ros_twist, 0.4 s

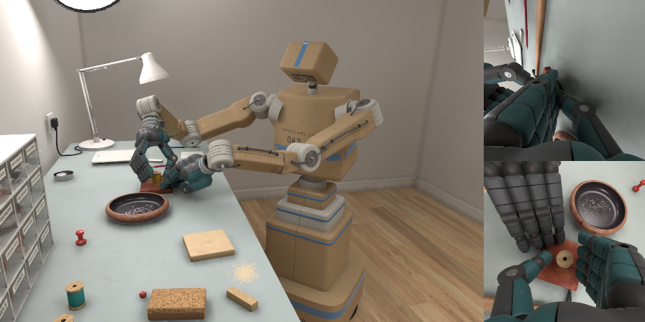R 669 -343 823, 38 46 -81, 88 -46 16, 50, tips 0 -39 180, 43 37 184, 14 37 184, -14 37 184, -43 37 184. L 655 -250 785, -13 -79 -60, 10 59 -80, 0, tips 0 -13 181, 43 -23 197, 14 -23 197, -14 -23 197, -43 -23 197. Camera 1588 602 1277, -81 -51 -30, -54 84 1

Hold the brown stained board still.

right_twist: {linear: {x: -0.040, y: -0.046, z: 0.110}, angular: {x: 0.00, y: 0.00, z: 0.00}}
right_gripper: {position: 0.050}
right_thumb: {thumb_x: 0.000, thumb_y: 0.000, thumb_z: 0.000}
right_index: {index_x: 0.000, index_y: 0.000, index_z: 0.000}
right_middle: {middle_x: 0.000, middle_y: 0.000, middle_z: 0.000}
right_ring: {ring_x: 0.000, ring_y: 0.000, ring_z: 0.000}
right_little: {little_x: 0.000, little_y: 0.000, little_z: 0.000}
left_twist: {linear: {x: 0.000, y: 0.000, z: 0.000}, angular: {x: 0.00, y: 0.00, z: 0.00}}
left_gripper: {position: 0.000}
left_thumb: {thumb_x: 0.000, thumb_y: 0.000, thumb_z: 0.000}
left_index: {index_x: 0.000, index_y: 0.000, index_z: 0.000}
left_middle: {middle_x: 0.000, middle_y: 0.000, middle_z: 0.000}
left_ring: {ring_x: 0.000, ring_y: 0.000, ring_z: 0.000}
left_little: {little_x: 0.000, little_y: 0.003, little_z: -0.003}
